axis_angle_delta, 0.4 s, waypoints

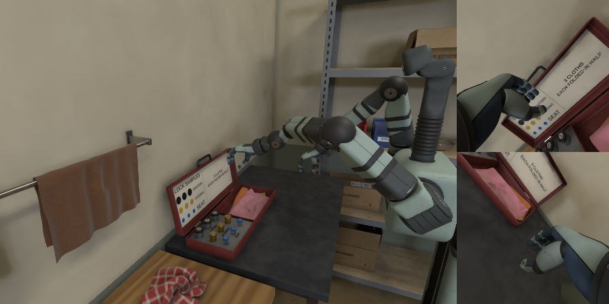R 435 -209 142, 0 0 -100, 100 2 0, 30, tips 13 18 104, 18 61 105, 3 61 105, -10 61 102. L 667 75 246, 44 1 -90, -90 -2 -44, 24, tips 12 -21 105, 17 -58 105, 4 -58 105, -10 -58 102. Base. Camera 252 991 616, 42 -86 -30, -90 -43 -2

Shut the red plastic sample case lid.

right position: 0.0 0.0 0.0; thumb: 0.0 0.0 0.0; index: 0.0 0.0 0.0; middle: 0.0 0.0 0.0; ring: 0.0 0.0 0.0
left position: 7.0 0.0 4.0; rotation: 0.02 -1.00 0.00 11.9; gripper: 2.4; thumb: 0.0 0.0 0.0; index: 0.0 0.0 0.0; middle: 0.0 0.0 0.0; ring: 0.0 0.0 0.0
base: 0.0 0.0 0.0
